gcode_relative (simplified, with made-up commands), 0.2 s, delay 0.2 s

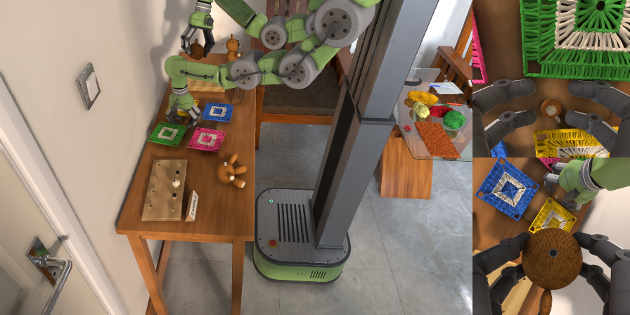R 505 -229 1027, 18 35 -92, 83 45 34, 43, tips 19 -29 145, 18 30 145, -18 31 145, -18 -30 145. L 546 -69 797, -1 0 -100, 98 -20 -1, 31, tips 19 24 131, 18 -23 131, -18 -23 131, -18 24 131. Base. Camera 301 984 1643, 2 -72 -70, -100 -5 2

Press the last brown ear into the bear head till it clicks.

T1 G91 G1 X0.0 Y0.0 Z0.0 A0.0 B0.0 C0.0 S28.0
T2 G91 G1 X-0.4 Y0.1 Z-3.2 A0.0 B0.0 C0.0 S31.1
